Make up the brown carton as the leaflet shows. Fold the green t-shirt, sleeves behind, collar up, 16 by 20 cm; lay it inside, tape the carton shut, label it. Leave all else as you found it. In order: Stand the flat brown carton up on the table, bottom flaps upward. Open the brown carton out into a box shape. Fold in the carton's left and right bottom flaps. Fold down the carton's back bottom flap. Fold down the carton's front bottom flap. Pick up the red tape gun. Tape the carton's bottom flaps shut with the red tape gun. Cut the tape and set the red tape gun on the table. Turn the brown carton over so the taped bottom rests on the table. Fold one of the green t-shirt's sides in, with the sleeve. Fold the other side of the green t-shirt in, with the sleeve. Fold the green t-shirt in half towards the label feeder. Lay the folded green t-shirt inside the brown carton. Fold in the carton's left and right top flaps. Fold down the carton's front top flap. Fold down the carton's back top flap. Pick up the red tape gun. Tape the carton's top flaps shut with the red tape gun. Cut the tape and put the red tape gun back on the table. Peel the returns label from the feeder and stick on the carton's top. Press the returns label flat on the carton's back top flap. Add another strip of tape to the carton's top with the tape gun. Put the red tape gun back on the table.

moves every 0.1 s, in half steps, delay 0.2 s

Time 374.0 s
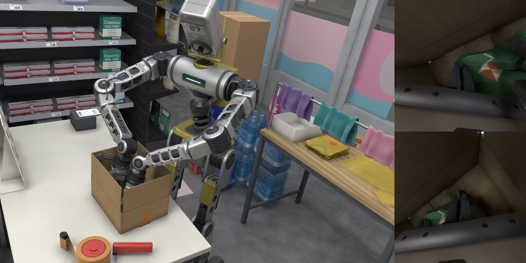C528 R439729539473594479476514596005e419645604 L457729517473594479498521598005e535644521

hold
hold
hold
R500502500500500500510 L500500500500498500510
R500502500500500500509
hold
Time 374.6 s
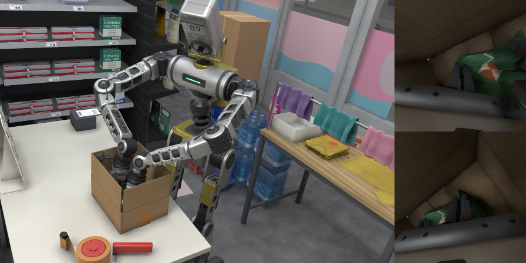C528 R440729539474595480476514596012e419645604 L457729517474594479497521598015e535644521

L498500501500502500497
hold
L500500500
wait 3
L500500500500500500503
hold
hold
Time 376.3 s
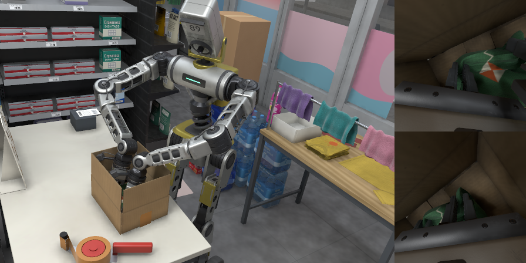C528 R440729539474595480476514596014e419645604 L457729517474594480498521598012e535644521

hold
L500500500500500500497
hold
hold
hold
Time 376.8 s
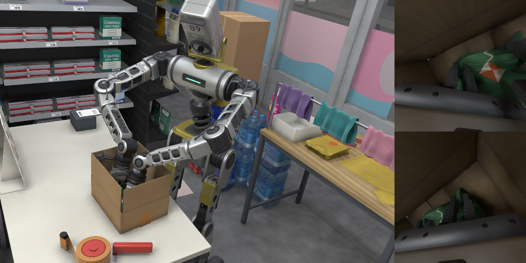C528 R440729539474595480476514596014e419645604 L457729517474594480498521598012e535644521

hold
hold
L500500500500500500503
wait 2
L500502500500500500497
hold
L500500500
hold
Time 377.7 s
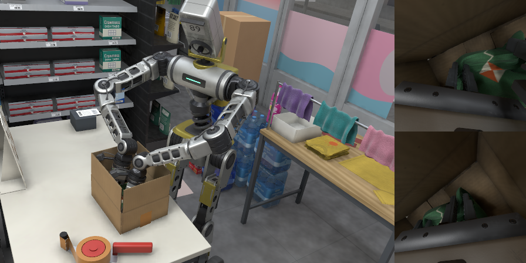C528 R440729539474595480476514596014e419645604 L457729517474594480498521598012e535644521

hold
hold
L500500500500498500503
hold
hold
L500500500500502500497
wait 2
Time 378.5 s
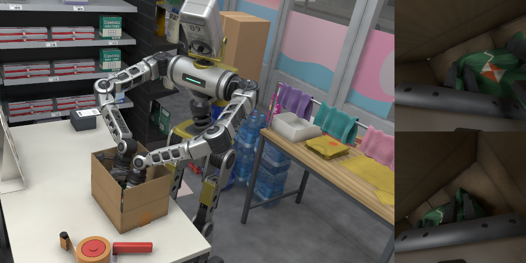C528 R440729539474595480476514596014e419645604 L457729517474594479497521598015e535644521

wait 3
L500500500500498500503
hold
L500500500500500500497
hold
hold
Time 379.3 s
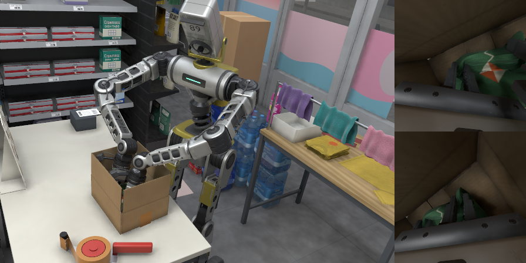C528 R440729539474595480476514596014e419645604 L457729517474594479497521598014e535644521

R500500500500500500505 L500500500500500500507
R500498500
hold
hold
hold
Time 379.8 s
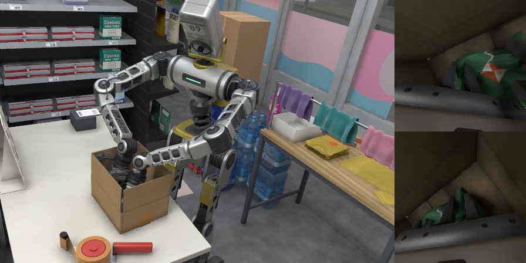C528 R440729539474595480476514596019e419645604 L457729517474594479497521598019e535644521

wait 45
R500500500500500500505 L500498500500500500505
R500498500
hold
hold
hold
hold
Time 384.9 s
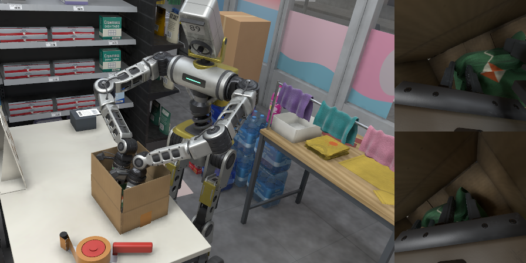C528 R440729539474595480476514596024e419645605 L457729517474594479497521598024e535643521

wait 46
R501492502501500497500 L501490502503500496500
R505474504504500494500 L504474503508496494500
R505460504506500490500e487470505 L505460504510494493500
R507458505507500487500 L507458505512494492500
R507460505507500487500 L507458505512494492500
R505462504507500487500 L506462504511494490500
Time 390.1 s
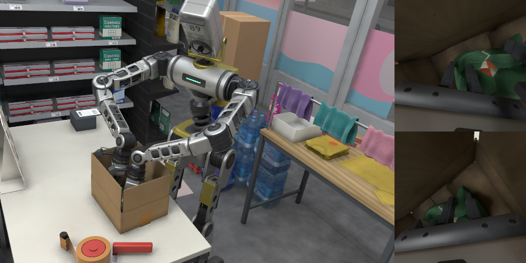C528 R441722540481597484477512597024e417640606 L458722518480597485495514599024e535639520

R503462505507500487500 L506464504511496490500
R505464506507498487500 L505464504511496490500
R505464506507498487500 L506464504511496490500
R505464504508500489500 L506464504511496490500
R505464504506500490500 L508464503509494491500
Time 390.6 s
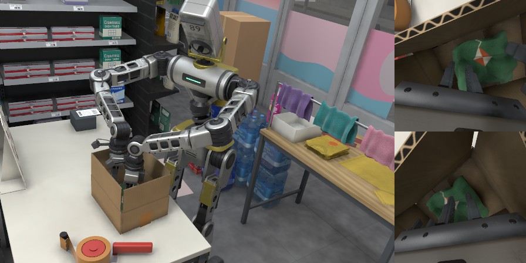C528 R442711542493599490477508597024e414635608 L460711519489599495491504600024e534634519

R505462506505496493500 L508462503505492493500
R504460507504492495500 L508460503504490495500
R504458507504492495500 L508458503504490495500
R506458508504492495500 L508458503504490495500
R505460509504492495500 L508460503504490495500
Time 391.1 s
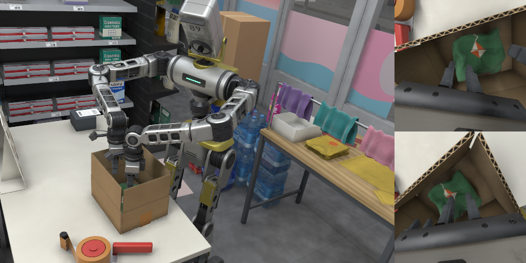C528 R443700543500600495474505596024e412630609 L462700520495600500484499599024e535629518

R504468507503494496500 L508468503503492496500
R501484502 L503484501501496497500
L500496500
hold
hold
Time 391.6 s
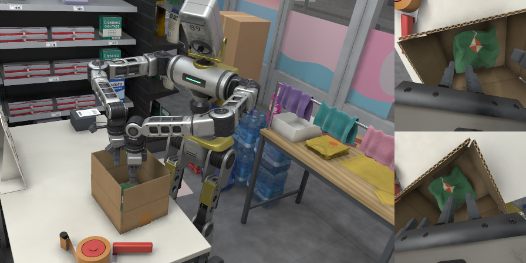C528 R444694544502600497470504595024e411627610 L463694520498600502478497597024e535626517

R500500500
hold
L500502500
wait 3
Re501490497
Re502472495
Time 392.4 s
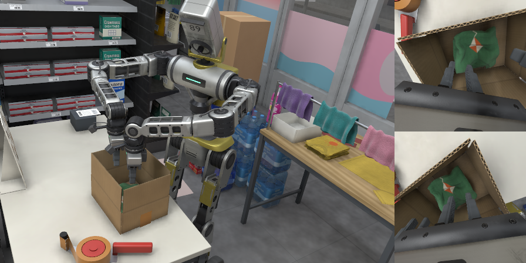C528 R444694544502600497470504595024e411627610 L463694520498600502478497598024e535626517

Re506460490
Re505458493
Re507454492
hold
hold
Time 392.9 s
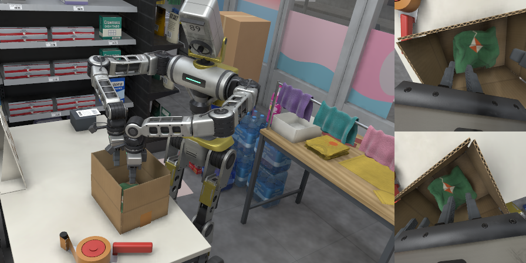C528 R444694544502600497470504595024e413618608 L463694520498600502478497598024e535626517

R500500500502500499500
R500500500
hold
hold
R506504504503494496500 L504502503502494495500
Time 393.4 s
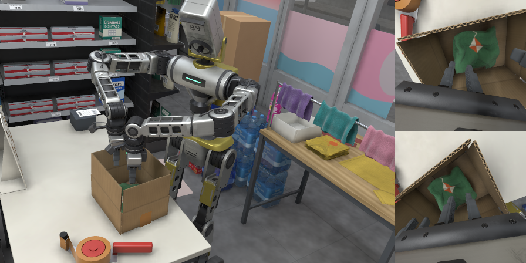C528 R444694544502600498470503595024e413617608 L464694520498600502478497598024e535626517

R513508507504490491503 L510506506503488487503
R514508509505486488500 L514510509503486485500
R514508509507486487500 L514510511503486485500
R515510508508486489500 L516508510503486485500
R516510510508486489503 L515508508503486485503
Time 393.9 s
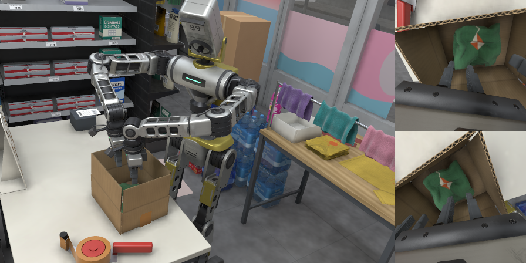C528 R447695546510599503461502592027e413620608 L466696522508600505468498595027e532626519

R516508510507486487500 L514508509503484485500
R514508509507486487500 L514508511503484485500
R517518511509486486500 L517518511505486484500
R523532513509488486500 L521530514510486484500
R523538515511488486500 L523536515510486484500
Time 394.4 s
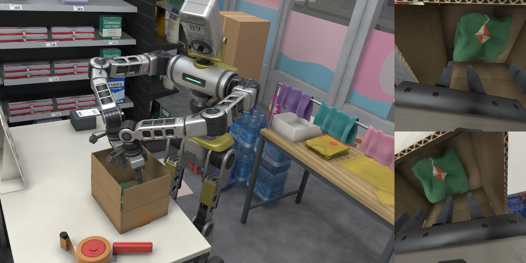C528 R451699549521597512449500586030e414625606 L470699525521597511455500589030e529629521

R523538515511488486500 L523538518510486484500
R523538515511488486500 L523538518508484485500
R523536515510488484500 L522538516508484485500
R521536514507492487500 L521536514508490489500
R517536511505496493500e512522492 L515536512505494493500
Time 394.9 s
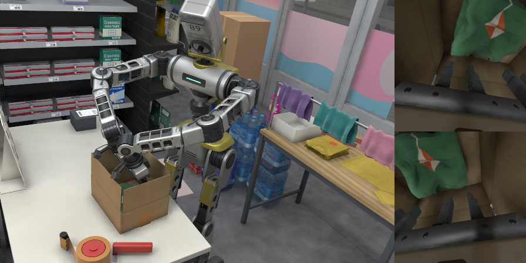C528 R458709553532591525439500579030e417634603 L477709529533591524442500582030e527636523

R514536511503496496500e510516493 L514536511504496494500
R513536511503496496500 L514536511504498495500
R513536511504498495500 L514536511503498496500
R514534509504498495500 L514534511503498496500
R510524506 L508522507503498496500
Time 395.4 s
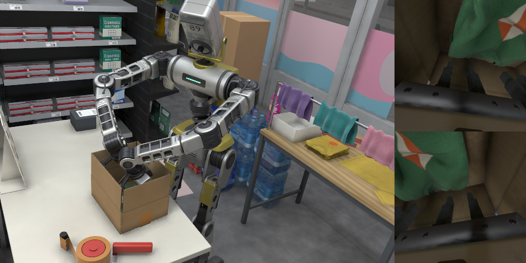C528 R462719556536588530436500577030e420641602 L481719533537588529439500579030e527643525

L504510503
hold
hold
hold
hold
hold
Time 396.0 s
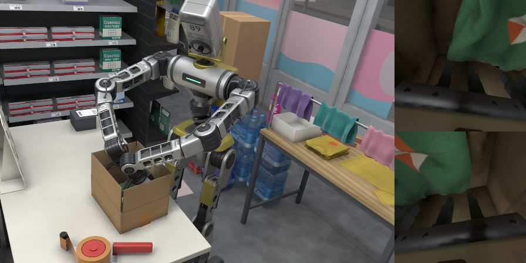C528 R463722557537588531436500577030e421643602 L482722533538587530438500579030e526645526

L499498498
hold
L498498501
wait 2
R501514502 L502512499
R504526503 L503524501
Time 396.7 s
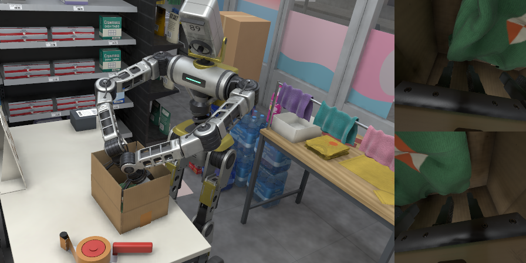C528 R463722557537588531436500577030e421643602 L482722533538587530438500579030e526645526

R505530504 L503530501
R504530503 L501528502498500501500
R503532501499500498500 L503528501
R504528503 L503526501
R501516502 L501516502
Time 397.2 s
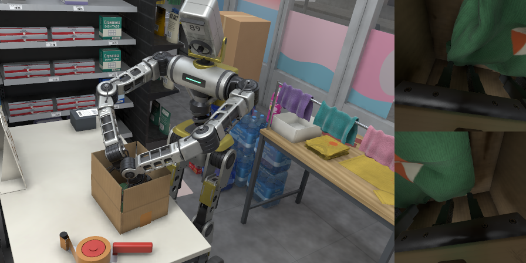C528 R464730558537587531436500577030e424647601 L482729534538588530438500579030e525649528

R500506500 L500506500
hold
L500500500
hold
hold
R501504502 L500502500
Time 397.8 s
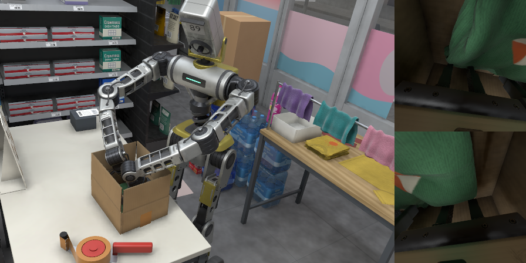C528 R464732558538587531436501577030e424649601 L483731534538588530438500579030e525650529

hold
R502506504 L501502502
R502506504500500500491 L503502501500500500492
L502502499
L500502500
L500502500500500500503
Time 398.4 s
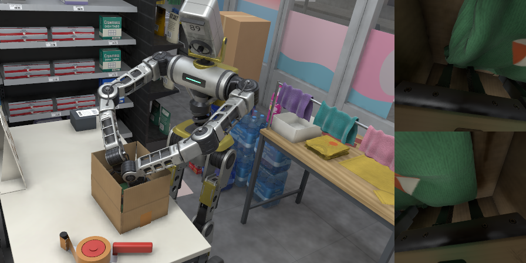C528 R465732558538588530436501577030e424649601 L483731534538588530438500579022e525650529

L500502500
L500502500
R501506502 L501502502
R501506502503500501503
R502506504503500501497 L500504500500500500492
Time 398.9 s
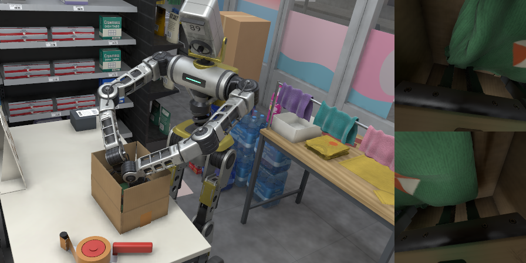C528 R465732558538588530436501577022e424649601 L483731534538588530438500579025e525650529

R501506502
L500502500
L500502500500500500503
R499504503500500500494 L500502500500500500496
hold
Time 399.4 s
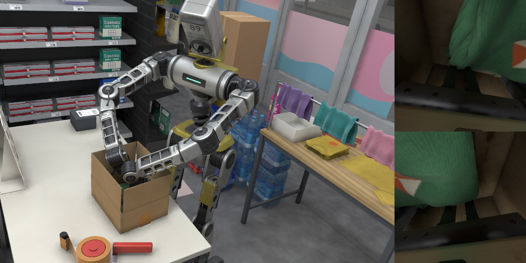C528 R465732558538587531436501577019e425649601 L483732534538588530438500579018e525650529

R499506503
L500502500
R499506503501498502496 L500504500500500500495
hold
hold
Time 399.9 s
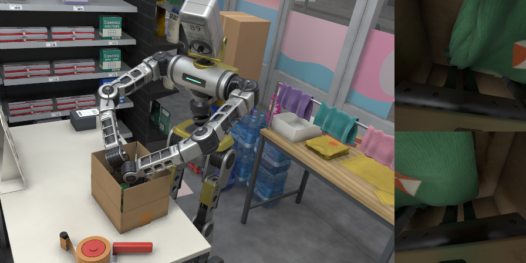C528 R465732558538587530436501577009e424649601 L483732534538588530438500579008e525651529

hold
R499506503503500501497 L502502499501500502497
hold
L499504498500500500500
L500504500
hold
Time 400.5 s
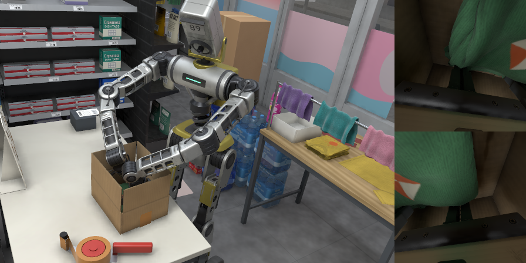C528 R465733558538587531436500576004e425649601 L483732534538588530438500579004e525651529

hold
hold
R499508503
hold
R499506503
hold
hold
L502504499
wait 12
R499508503
hold
hold
R499506503
hold
hold
hold
hold
hold
hold
hold
hold
hold
R499508503
hold
hold
R499506503 L500506500
hold
L502504499
hold
